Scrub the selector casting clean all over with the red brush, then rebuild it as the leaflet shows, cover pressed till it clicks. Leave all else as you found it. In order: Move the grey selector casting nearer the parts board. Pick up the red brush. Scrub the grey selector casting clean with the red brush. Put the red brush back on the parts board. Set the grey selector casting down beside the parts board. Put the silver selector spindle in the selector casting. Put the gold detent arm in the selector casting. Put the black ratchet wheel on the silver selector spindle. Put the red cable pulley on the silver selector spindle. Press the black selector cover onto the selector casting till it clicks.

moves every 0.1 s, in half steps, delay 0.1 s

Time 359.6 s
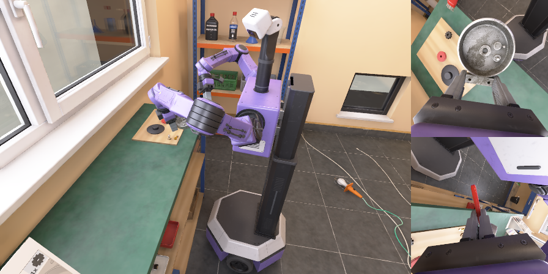C535 R506641517511571430536432436008e555601619 L463651487512590541538534414057e500585394

R499526458470522465500 L486544472473538521500
R497526457470524465500 L486542472472538518500
R498526455470524463500 L487542470471538516500
R496526455469524462500 L487542470471540516500
R494526454469522462500 L487542470469540515500e481496533
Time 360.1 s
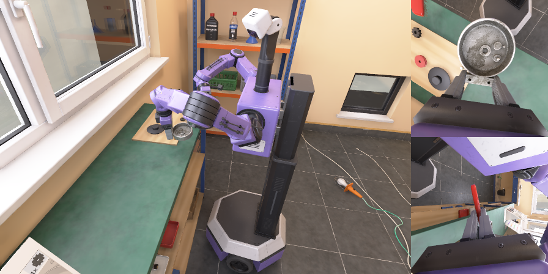C535 R506647508514551415507414450008e551608620 L460659481507598521510520403057e497582400

R492526453468522464500 L486546472472540514500
R491526452470522465500 L488562477476532509500
R488526449470522465500 L492576483483524508500e474502539
R476530439471522466500 L496574489e476506531
R459534429476518470500 L500558496495506502500e481506522
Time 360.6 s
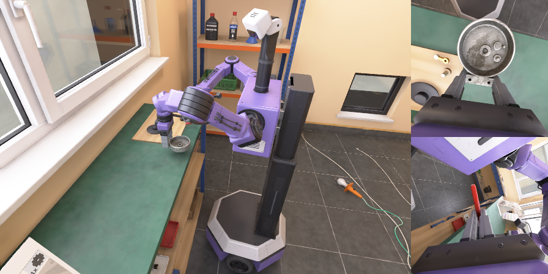C535 R504652499511528405478407470008e545619619 L458670476501600502484502401057e493582406

R437538415483512479500 L501532498
R424538410
R437528429
R462516457
hold
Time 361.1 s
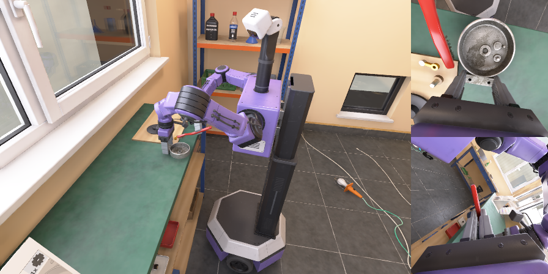C535 R493659483507516402463409483008e529631609 L458678475500600500482500402057e490583409

hold
R498498499
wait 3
R496500498
hold
hold
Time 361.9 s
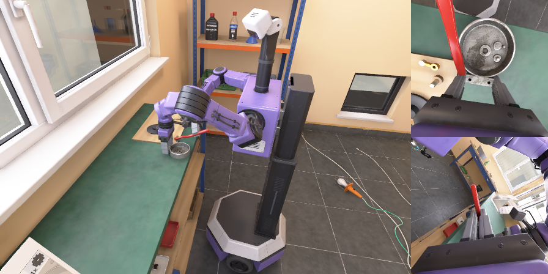C535 R491660481506516401463409483008e527631607 L457678475500600500482500402057e490583409

hold
hold
R490502487502504501500
R483504475502506501500
R472510474
R466516483502504501500
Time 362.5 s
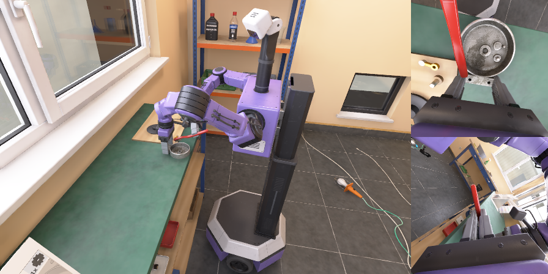C535 R490660480505516401463409483008e526631606 L457678475500600500482500402057e490583409

R458522497e488520484
R454522506
R463518505
R481512505
R507504499
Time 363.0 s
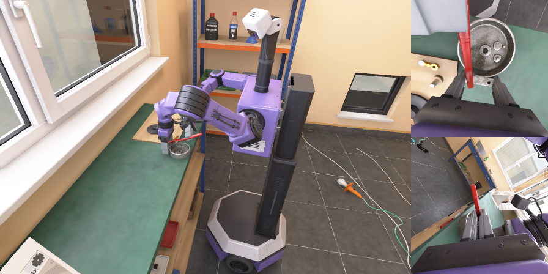C535 R482663478503517402463409483008e523634602 L457678475500600500482500402057e490582409

R526498496
R528496495
R517498496
R494502499
R474508504
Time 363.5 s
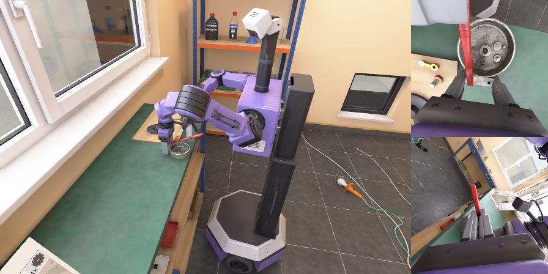C535 R485663478502517401464408483008e524634603 L457678475499600500482500402057e490582409

R472508503
R484504502
R506500496
R524496491
R526496490
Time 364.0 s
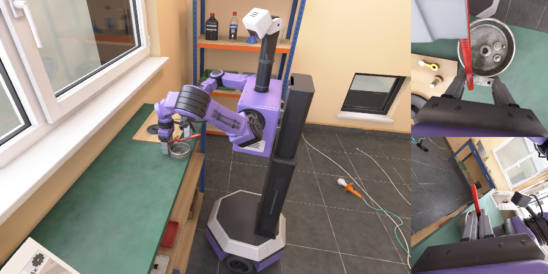C535 R482664478503517401464408483008e523635602 L457678475500600500482500402057e490582409

R514496493
R491502490
R472508483
R470508484
R481506489
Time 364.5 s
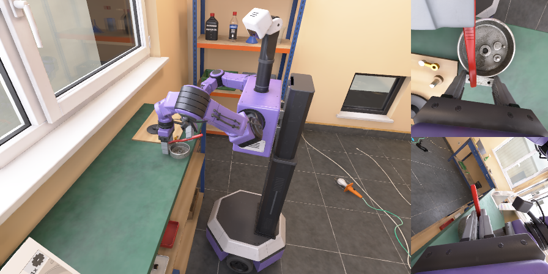C535 R483663476503517402464408483008e522634601 L457678475499600500482500402057e490582409

R505500489
R521496483
R525496483
R515498487
R493504490
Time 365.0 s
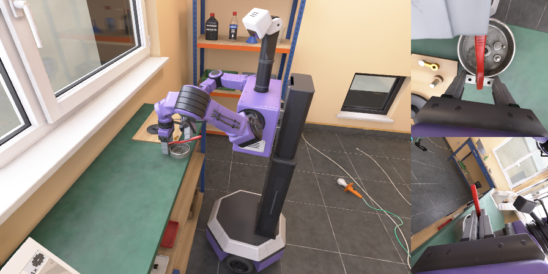C535 R483663474502517402464408483008e521634599 L457678475499600500482500402057e490582409

R475508491
R473508492
R483504495
R509500491
R528496486
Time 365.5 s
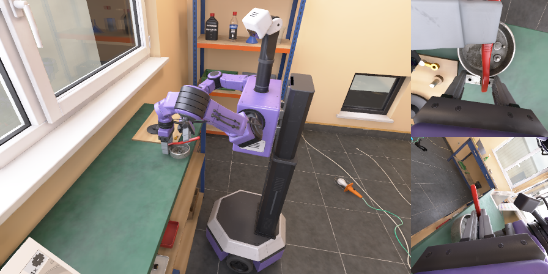C535 R481664472503517401464408483008e519635597 L457678475500600500482500402057e490582409

R531496485
R517498490
R492504499
R472508505
R469508506
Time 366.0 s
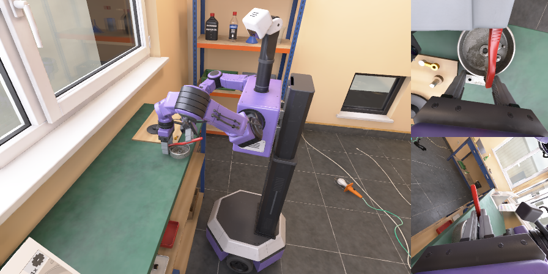C535 R484663470502517401464408483008e519635597 L458678475499600500482500402057e490582409

R481506503
R507500499
R528496495
R531496494
R519498497
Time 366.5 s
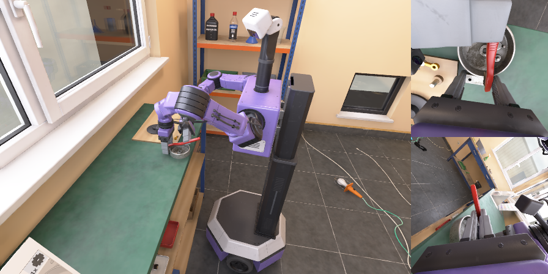C535 R482664470503517401464408483008e519635596 L457678475500600500482500402057e490582409

R493504501
R472508505
R470508504
R481504503
R510500498
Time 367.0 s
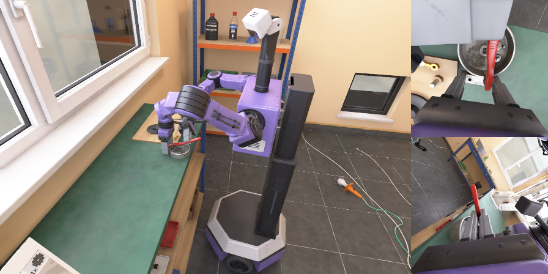C535 R481664470503517401464408483008e518635596 L458678475500600500482500402057e490582409

R528496495
R531496494
R519498497
R493504501
R472508505
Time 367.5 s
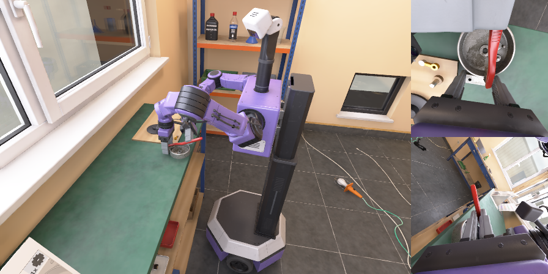C535 R484663470502517402464408483008e519634597 L458678475499600500482500402057e490582409

R469508506
R477506503
hold
hold
hold
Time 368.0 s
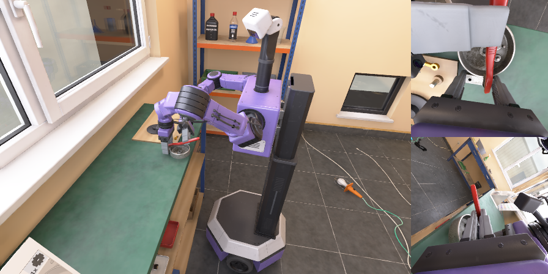C535 R480664471503517401464408483008e518635596 L458678475500600500482500402057e490582409

R517500497
R533498495499498497500
R536496494
R526494496
R528488495
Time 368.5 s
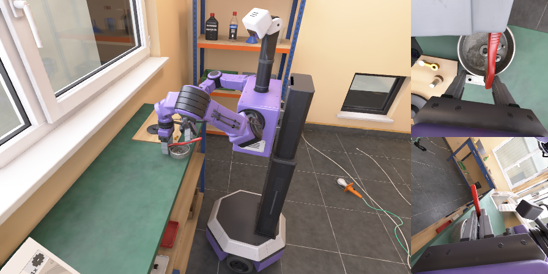C535 R484663470503516401464408484008e519635597 L458678475499600500482500402057e490582409

R538482493
R534482482
R521488472
R502500466
R493508462
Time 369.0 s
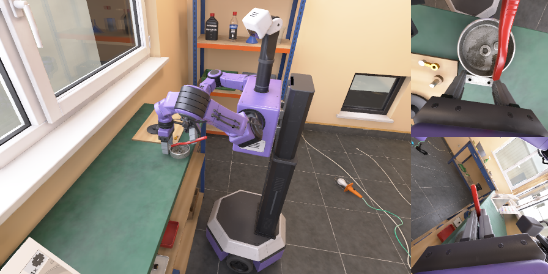C535 R489661467504516401463409483008e519633597 L458678475500600500482500402057e490582409

R502514466
R518516469
R523512477
R514508489
R490504507
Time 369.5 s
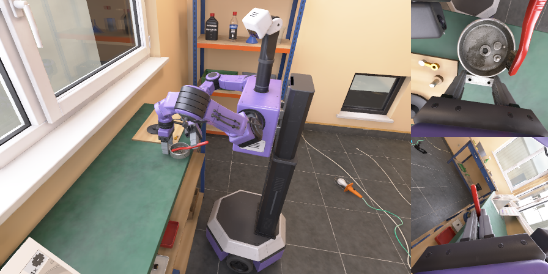C535 R491663461504516401464408484008e516635592 L458678475499600500482500402057e490582409

R473504521
R471504522502500496500
R483502514
R503502497
R522502484
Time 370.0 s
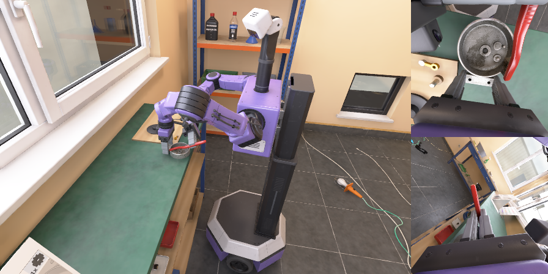C535 R488663463505516401464408483008e516635593 L458678475499600500482500402057e490582409

R526502481
R516502489
R493504506
R473504521e507506510
R471504522e507506510
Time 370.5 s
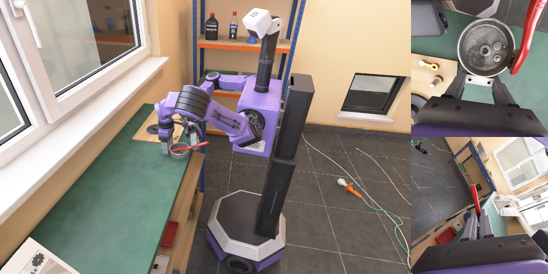C535 R490663461505516401464408483008e516635592 L458678475499600500482500402057e490582409

R484502512e504502506
R515502491
R546502474
R573502478
R581502490
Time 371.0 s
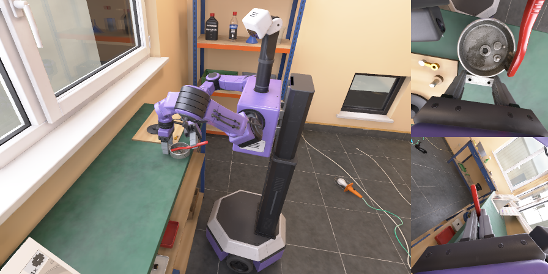C535 R491663461504516401464408483008e516636593 L458678475499600500482500402057e490582409

R562502503
R531502505
R488502497
R450502493
R424504508
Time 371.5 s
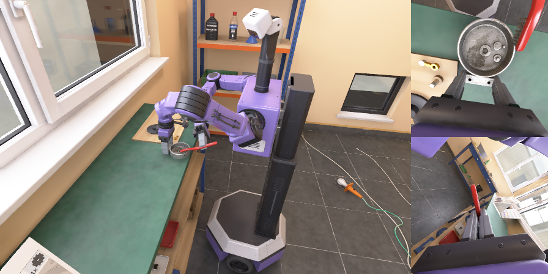C535 R499663460505516401464408483008e517636594 L458678475499600500482500402057e490582409

R419504525
R436504531
R467502520
R510502493
R544502474
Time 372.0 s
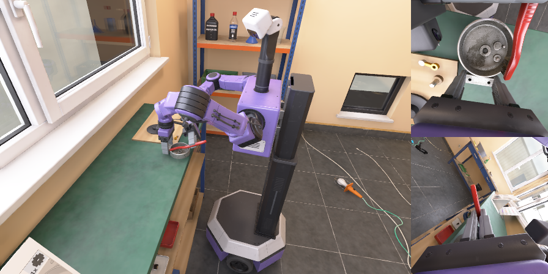C535 R488663463505516401464408483008e517636593 L457678475499600500482500402057e490582409

R571502477
R581502490
R562502503
R531502505
R487502499
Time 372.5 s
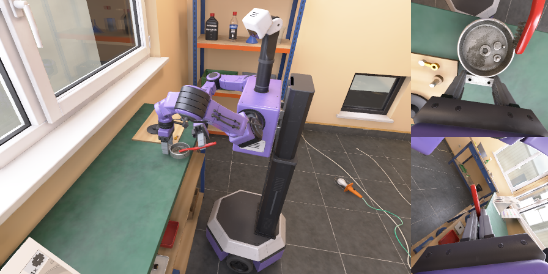C535 R500663460504516401464408483008e517636594 L458678475499600500482500402057e490582409

R454502495
R450502495
R470504498
R510504502
R542504508
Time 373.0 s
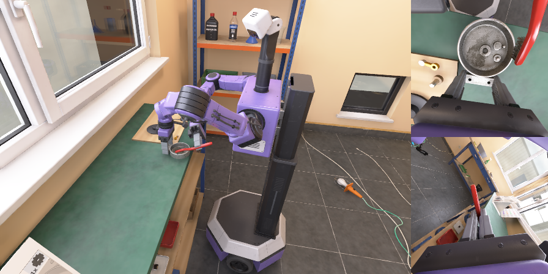C535 R495663460505516401464408483008e516636592 L457678475499600500482500402057e490582409

R547500508
R530500507
R498504510
R476508514500500496500
R472512514
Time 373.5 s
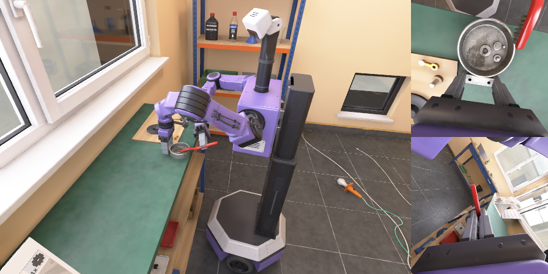C535 R500663461505516401464408483008e517636595 L457678475499600500482500402057e490582409

R484514511501502492500
R509498509502500490500
R530484507501500487500
R533482506501498487500
R518490504500498491500
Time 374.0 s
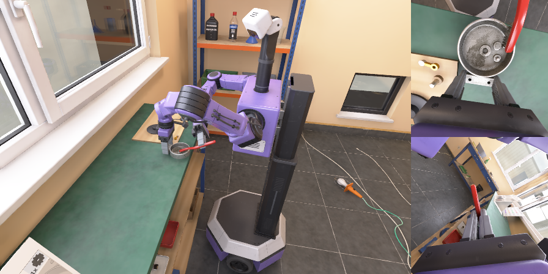C535 R500663463505517401459410483008e518636596 L458678475499600500482500402057e490582409

R487502505499498488500
R464512508499500487500
R462512507499500487500
R474508504
hold
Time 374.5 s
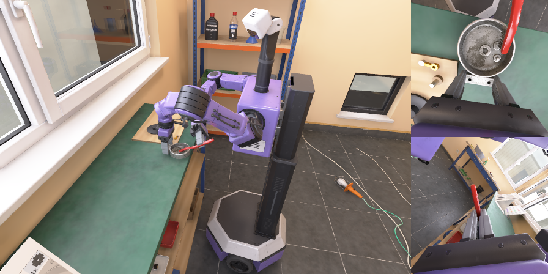C535 R497663465506516401453413483008e519635597 L458678475499600500482500402057e490582409

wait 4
R500502500
R501502498
hold
hold
R523488502501500494500
R543474506501498487500
R545472507
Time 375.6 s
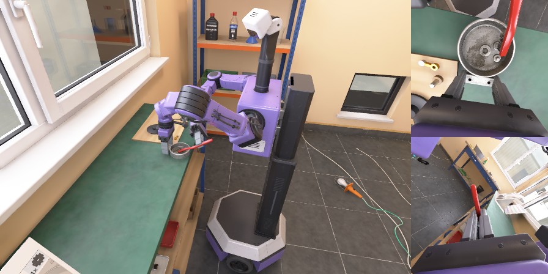C535 R496663465506516401452414483008e519635596 L458678475499600500482500402057e490582409

R526484505500498491500
R492506503499498493500
R465524504
R463526505501500494500
R479518504
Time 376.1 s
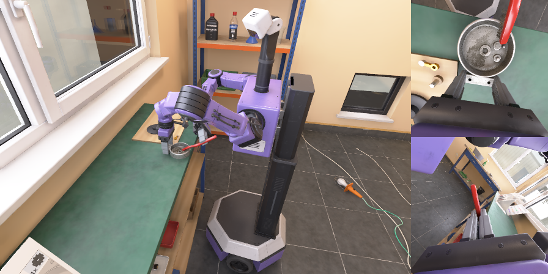C535 R500661466507515401448416483008e520633598 L458678475499600500482500402057e490582409

R515496505
R543478506
R546476505
R527488503
R492510503
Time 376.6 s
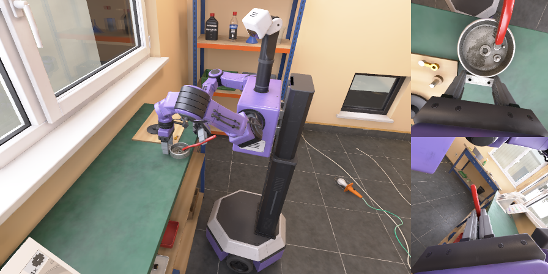C535 R501660467506516401447417483008e521632600 L458678475499600500482500402057e490582409

R465526504
R463528505
R479518504
R515496505
R541480505
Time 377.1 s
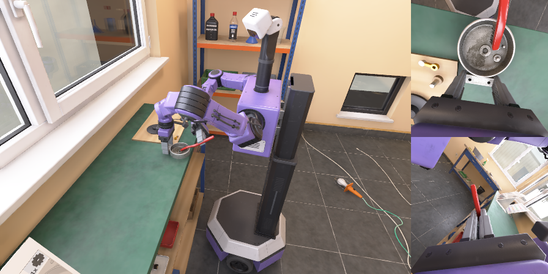C535 R498663468507515401447417483008e520634599 L458678475499600500482500402057e490582409

R545478507
R529488504
R491510505
R465526504
R461528505
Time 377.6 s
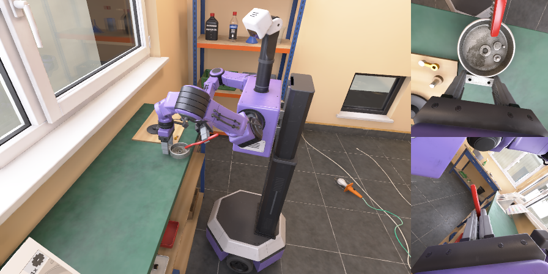C535 R503660469507515401447417483008e522632602 L458678475499600500482500402057e490582409

R479518504
R514496504
R541478505
R543476506
R526488505
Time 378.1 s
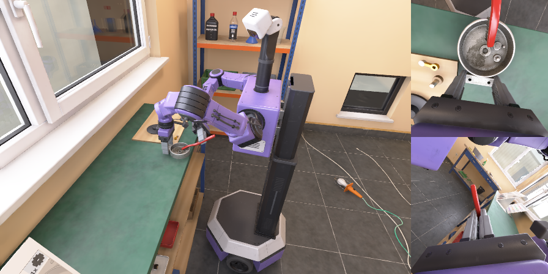C535 R500661470507515401447417484008e522633602 L458678475499600500482500402057e490582409

R491510505
R464526506e498524495
R460528506e495520491
R476518505
R511498505
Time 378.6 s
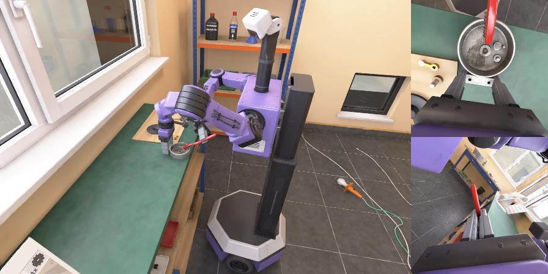C535 R500662471507515401447417483008e523634602 L458678475499600500482500402057e490582409

R538480508
R541478507
R526488505
R489510506
R461528509
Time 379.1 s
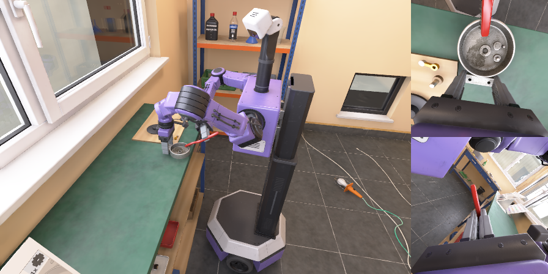C535 R503660472507515401447417483008e525632604 L458678475499600500482500402057e490582409

R457530507
R473520506
R510496507
R535480509
R540478509
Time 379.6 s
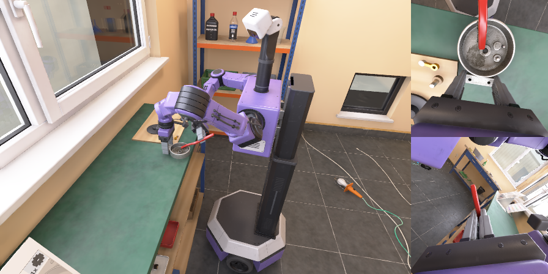C535 R498663474507515401447417483008e524634604 L458678475500600500482500402057e490582409

R523488508
R485510509
R458526512
R453528512
R472518509
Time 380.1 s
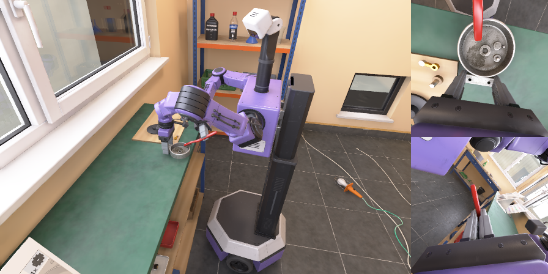C535 R501661475507515401448417483008e526632606 L458678475500600500482500402057e490582409

R504496511
R529478513
R534476513
R519488511501500498500
R484512511501500503500
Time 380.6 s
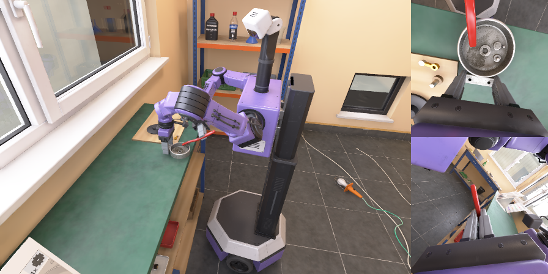C535 R500660477507515401447417483008e527631607 L458678475500600500482500402057e490582409

R455530513499500506500
R451530511
R469518510502502505500
R502498510502502505500
R526486511503502508500
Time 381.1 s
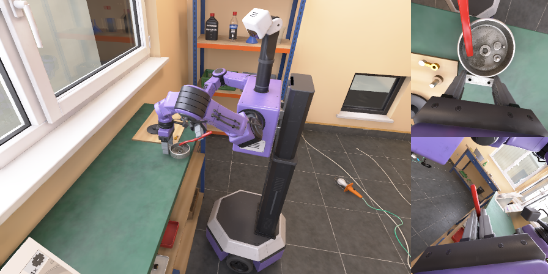C535 R496663479507515401451415484008e527634606 L458678475500600500483500402057e490582409

R530484511
R517490510
R496494514500500496500
R479492519500500489500
R453484518500502480500
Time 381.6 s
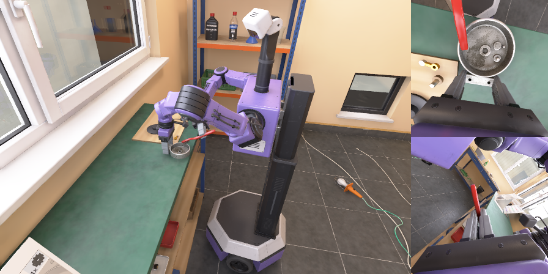C535 R499661480507515401454413483008e529632609 L458678475500600500483500402057e490582409

R434480510503504473500
R441484505502504477500
R461490500
R482496501501502494500
hold
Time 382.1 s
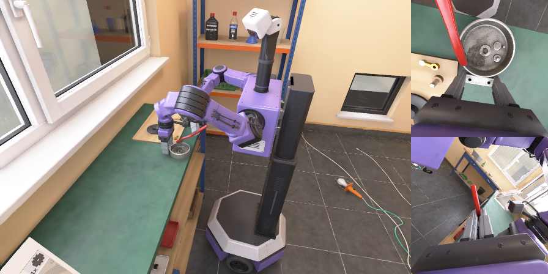C535 R491658482509514401443420483008e527629607 L458678475500600500482500402057e490582409

hold
hold
R495490487504506491500
R493482475509510480500
R490494474508510473500
